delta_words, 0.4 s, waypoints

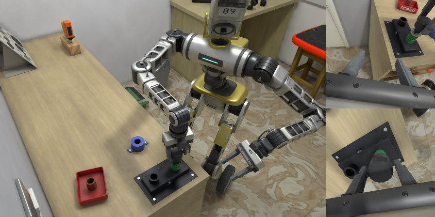R 66 838 664, 0 100 0, 94 0 35, 60. L 261 836 590, -78 58 -23, -29 0 96, 68. Base. Camera 961, 1 67 74, 100 -1 0

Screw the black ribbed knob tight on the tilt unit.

R down 1 tipaway 0 close 23 L tipaway 0 B500500501
